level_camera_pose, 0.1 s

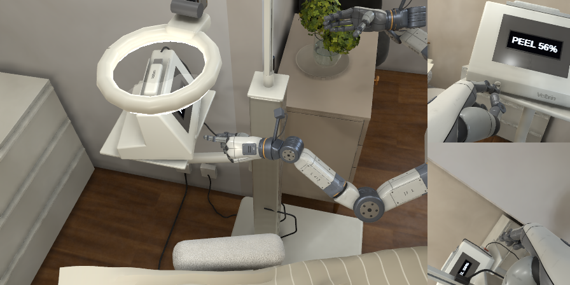R 307 808 1086, -83 0 -56, -56 10 82, 96, tips 15 -12 123, 21 106 124, 4 106 125, -13 107 122, -28 104 102. L -58 1017 852, -49 54 68, 87 31 38, 0, tips 33 -78 94, 29 -110 122, 6 -40 64, -10 -37 59, -22 -37 54. Camera 2005, -7 77 64, 100 9 0
R577702521417500444444510582096t500500500i500500500m500500500r500500500l500500500 L486754463451554568587531538000t500500500i500500500m500500500r500500500l500500500

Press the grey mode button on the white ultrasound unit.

hold
